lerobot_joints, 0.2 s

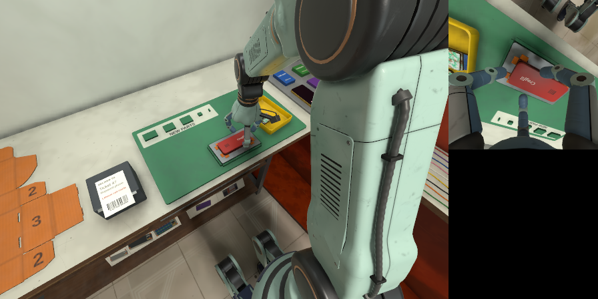R joints 18 12 113 5 45 -111, 394 -130 849, 0 0 -100, -1 100 0, 62, tips 0 -39 141, 34 20 141, -34 19 141. Torso joints 144. Base. Camera 46 171 1384, 50 -32 -81, -53 -84 0
{"j1.pos": 17.8, "j2.pos": 11.7, "j3.pos": 112.6, "j4.pos": 4.7, "j5.pos": 44.6, "j6.pos": -111.2, "grip.pos": 43, "thumb_x.pos": 0.0, "thumb_y.pos": -38.7, "thumb_z.pos": 140.6, "index_x.pos": 33.5, "index_y.pos": 19.6, "index_z.pos": 140.6, "middle_x.pos": -33.6, "middle_y.pos": 19.4, "middle_z.pos": 141.0, "t1.pos": 143.7, "forward.pos": 0.0, "left.pos": 0.0, "turn_left.pos": 0.0}

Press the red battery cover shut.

{"j1.pos": 17.8, "j2.pos": 11.7, "j3.pos": 112.7, "j4.pos": 4.7, "j5.pos": 44.7, "j6.pos": -111.1, "grip.pos": 42, "thumb_x.pos": 0.0, "thumb_y.pos": -37.3, "thumb_z.pos": 139.6, "index_x.pos": 30.0, "index_y.pos": 17.7, "index_z.pos": 136.5, "middle_x.pos": -30.2, "middle_y.pos": 17.5, "middle_z.pos": 137.0, "t1.pos": 143.7, "forward.pos": 0.0, "left.pos": -0.1, "turn_left.pos": 0.0}
